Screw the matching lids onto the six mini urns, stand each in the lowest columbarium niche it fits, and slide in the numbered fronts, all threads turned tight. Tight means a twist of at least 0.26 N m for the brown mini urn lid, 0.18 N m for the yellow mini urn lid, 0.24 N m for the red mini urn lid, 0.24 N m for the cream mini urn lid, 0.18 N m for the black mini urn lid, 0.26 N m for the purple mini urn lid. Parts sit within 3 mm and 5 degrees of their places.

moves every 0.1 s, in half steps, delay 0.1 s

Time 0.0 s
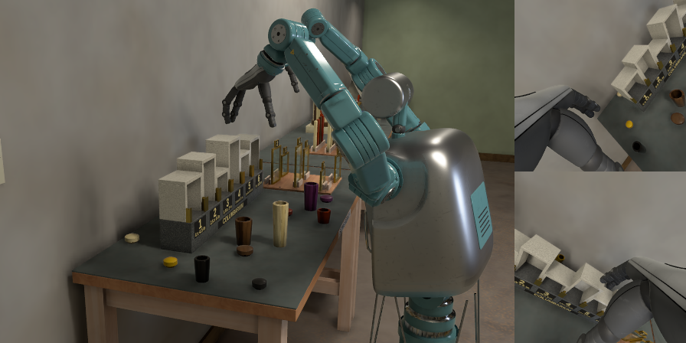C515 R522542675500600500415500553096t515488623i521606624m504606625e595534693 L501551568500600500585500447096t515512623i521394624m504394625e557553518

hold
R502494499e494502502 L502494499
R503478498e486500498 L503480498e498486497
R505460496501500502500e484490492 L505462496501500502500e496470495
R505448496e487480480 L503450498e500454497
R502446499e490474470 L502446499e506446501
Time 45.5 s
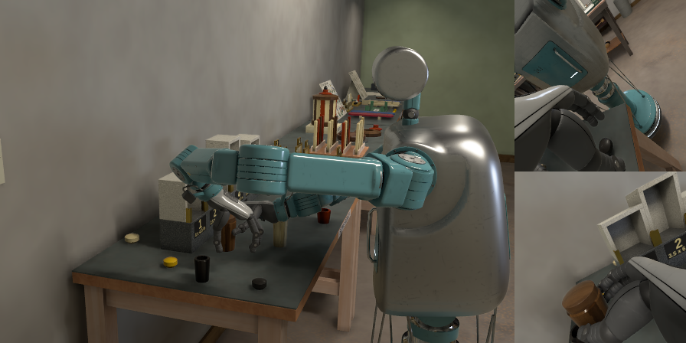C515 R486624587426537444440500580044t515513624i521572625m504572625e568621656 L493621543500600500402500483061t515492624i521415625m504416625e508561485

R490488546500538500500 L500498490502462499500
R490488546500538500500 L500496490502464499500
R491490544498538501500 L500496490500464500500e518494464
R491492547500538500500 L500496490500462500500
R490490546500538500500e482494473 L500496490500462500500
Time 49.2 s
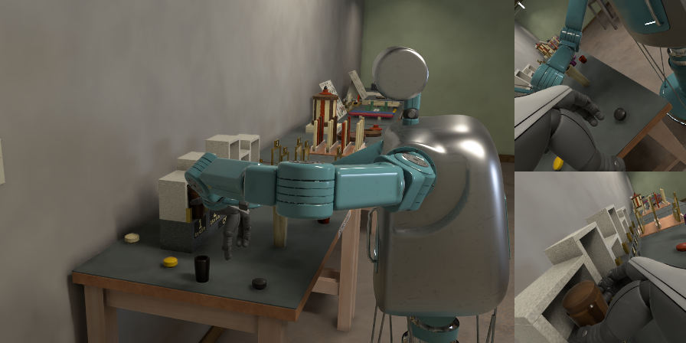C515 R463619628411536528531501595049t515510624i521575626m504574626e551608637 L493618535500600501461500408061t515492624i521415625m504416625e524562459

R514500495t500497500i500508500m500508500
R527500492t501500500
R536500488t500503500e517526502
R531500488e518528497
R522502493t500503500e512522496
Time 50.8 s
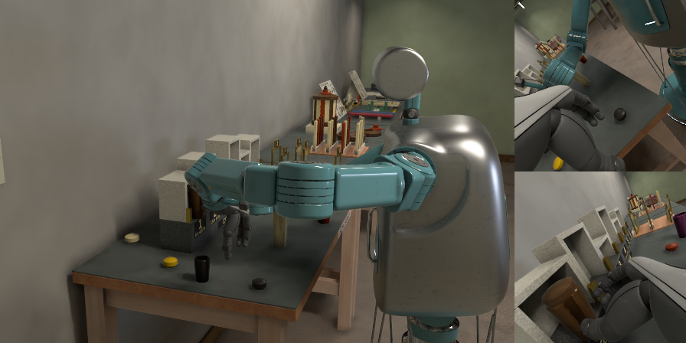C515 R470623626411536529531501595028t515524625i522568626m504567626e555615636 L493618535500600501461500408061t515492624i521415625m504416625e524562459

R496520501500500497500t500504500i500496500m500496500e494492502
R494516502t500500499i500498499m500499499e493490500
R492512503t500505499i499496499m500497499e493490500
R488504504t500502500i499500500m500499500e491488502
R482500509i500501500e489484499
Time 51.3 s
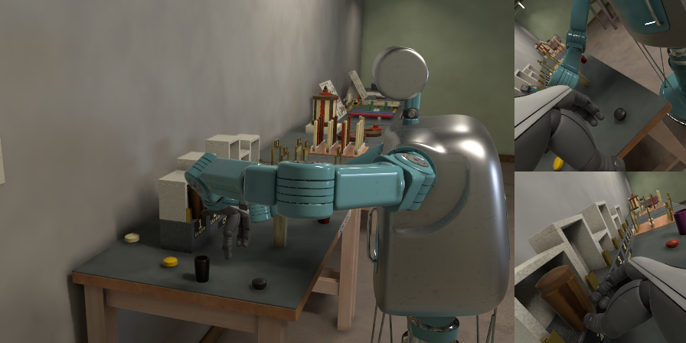C515 R469627626412537529531500595015t515531624i521560625m504562625e554613636 L493618535500600501461500408061t515492624i521415625m504416625e524562459

R477498510e488482497
R474500512e488480497
R477500513e488482497
R480500510e489484496
R485500507e492486496
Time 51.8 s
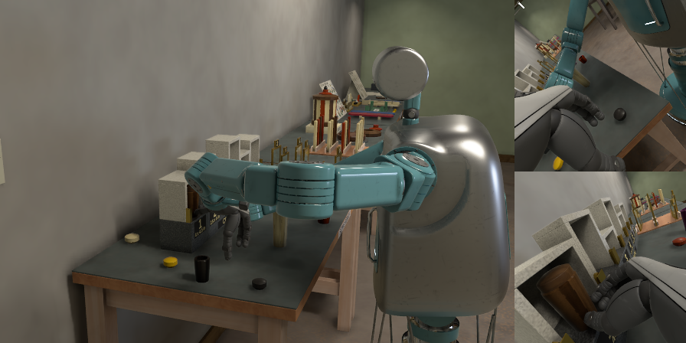C515 R463627629412537529531500595016t515531624i521562625m504562626e551608635 L493618535500600500461500408061t515492624i521415625m504416625e524562459

Re496492498
hold
hold
R496500501
R490500503
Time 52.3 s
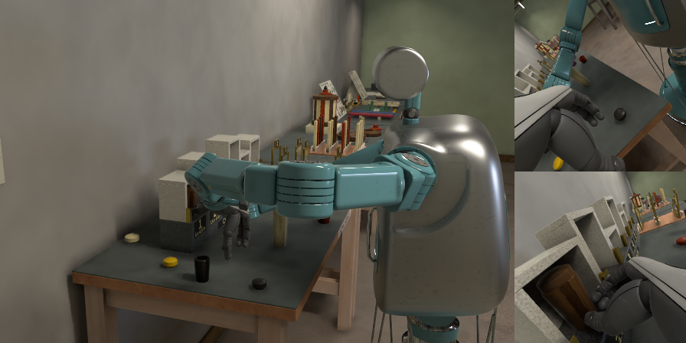C515 R461627630412537529531500595016t515532624i521562625m504562626e550607635 L493618535500600501461500408061t515492624i521415625m504416625e524562459

R487500503
R488500501
R493500500
hold
hold
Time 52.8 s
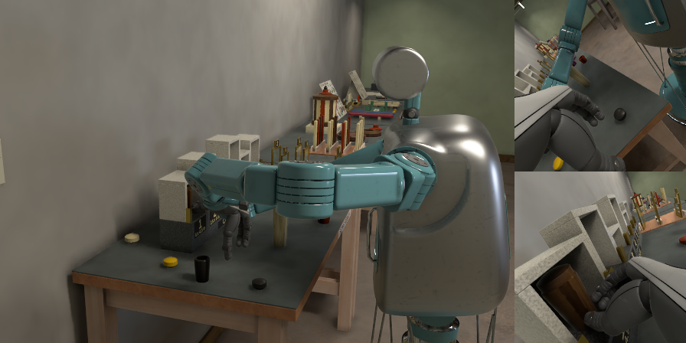C515 R458627630412537529531500595016t515532624i521562625m504562626e550606633 L493618535500600501461500408061t515492624i521415625m504416625e524562459

hold
R512498496
R528494491
R549492482
R564490479e521532524
R557490482e523536513
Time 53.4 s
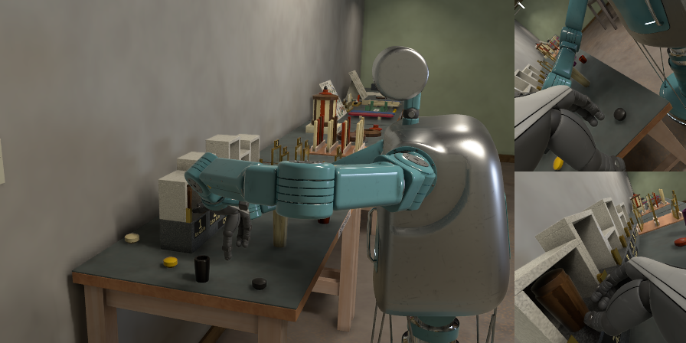C515 R466626627412537529531500595016t515532624i521562625m504562626e552610638 L493618535500600501461501408061t515492624i521415625m504416625e524562459

R539494488e518532501
R520496493
hold
hold
hold
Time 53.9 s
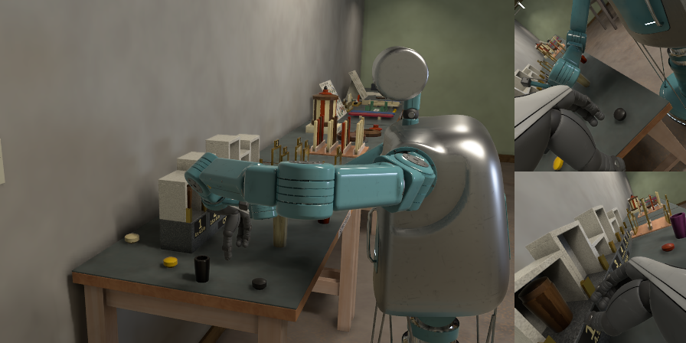C515 R473625625412537529531500595016t515532624i521562625m504562626e555614638 L493618535500600501461500408061t515492624i521415625m504416625e524562459

B500503500
B500514500
B499528500
B498542501
B498552501
B498557500
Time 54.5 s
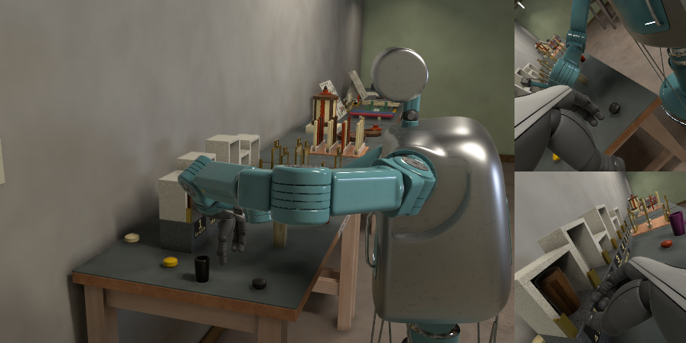C515 R469625612412537529531500595015t515532624i521562625m504562626e550614622 L489618522500600500461500408061t515492624i521415625m504416625e520562443

B498557500
B498553501
B498544501
B499532500
B500518500
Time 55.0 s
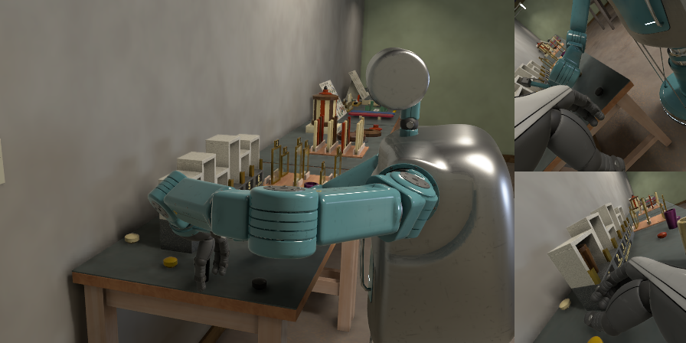C515 R461625583412537529531500595015t515532624i521562625m504562626e543614596 L481619494500600501461501408061t515492624i521415625m504416625e513562417

hold
hold
hold
hold
hold
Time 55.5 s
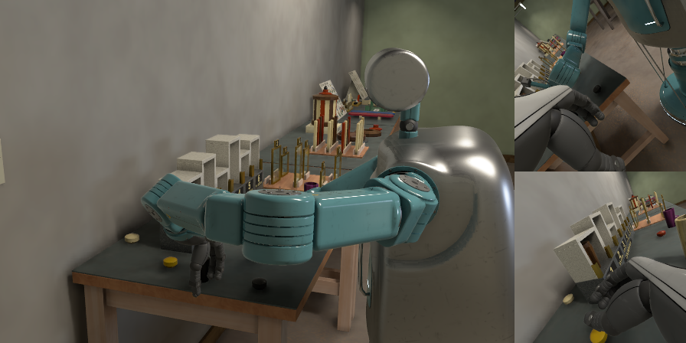C515 R460625582412537529531500595015t515532624i521562625m504562626e542614595 L480618492500600501461500408061t515492624i521415625m504416625e512562416

hold
hold
R506502511498502497500e507508502
R511504524495506494500e514518505
R519506548493512488500e523528507
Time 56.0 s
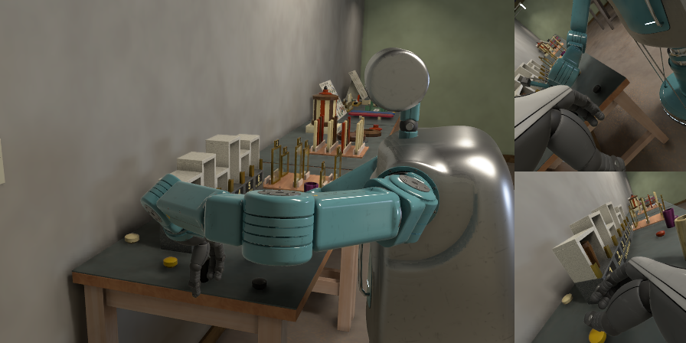C515 R461625584413540530533501594015t515532624i521562625m504562626e543616595 L480618492500600501461500408061t515492624i521415625m504416625e512562416

R526506571489518483500e529534508
R531504587487522480500e527530509
R531502592486522478500e520522510
R529494594486522478500e514516499
R527486595486524478500e506512485
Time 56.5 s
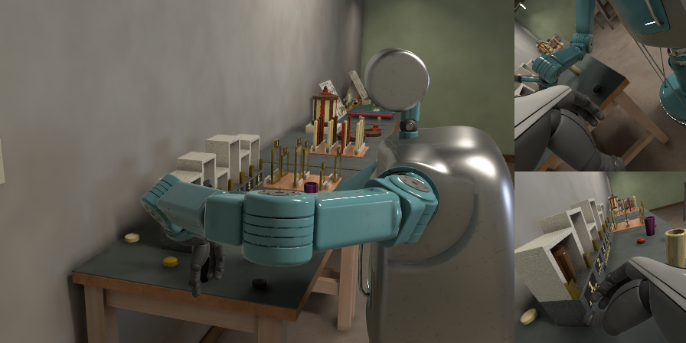C515 R469626606428559538550504587015t515532624i521562625m504562626e549623597 L480618492500600501461500408061t515492624i521415625m504416625e512562416

R526478593486524478500e496504475
R524474587484522479500e486492475
R513476573488518484500e480480487
R500480556491512489500e476470501
R478494540495508494500e476466511
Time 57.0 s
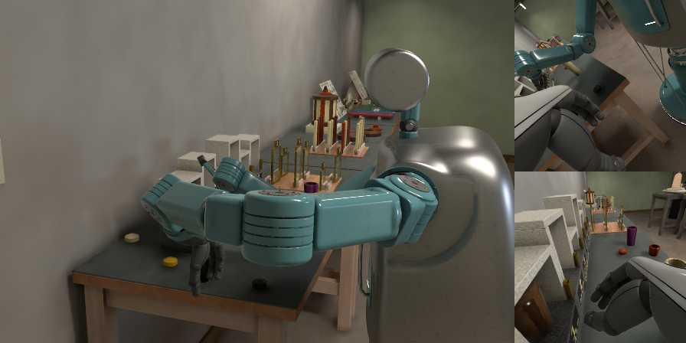C515 R474621627446574541564504577015t515532624i521562625m504562626e546620594 L480618492500600501461500408061t515492624i521415625m504416625e512562416

R463506528498504497500e475462517
R463510518e480468513
R471506512e486476508
R484504505e494488505
hold
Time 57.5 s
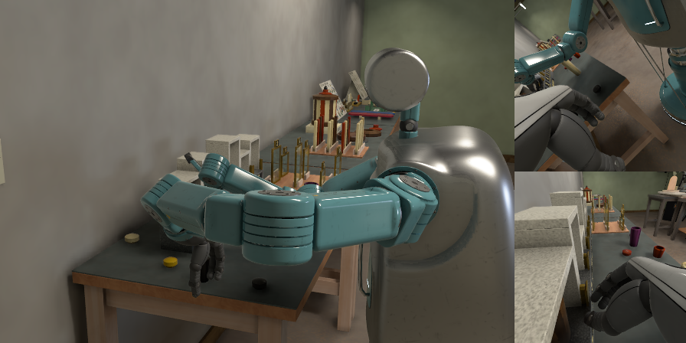C515 R466623632448575541566504575015t515532624i521562625m504562626e541612596 L480618492500600501461500408061t515492624i521415625m504416625e512562416

hold
hold
Rt499490500i500496500m500492496
Rt498487501
Rt497483502i500496500m500492497
Rt497486501i500494499m500493496
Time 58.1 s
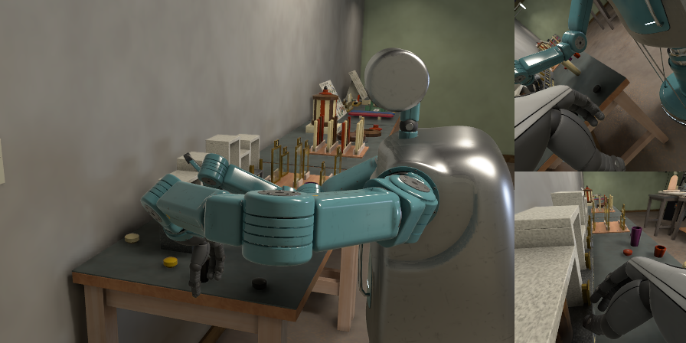C515 R466623632448575541566504575020t514522625i521559625m504555622e541613596 L480618492500600501461500408061t515492624i521415625m504416625e512562416

Rt497488500i500494498m500493495
Rt498488499i500493498m501493495
Rm501495497
Rt499493500
Rt499495500
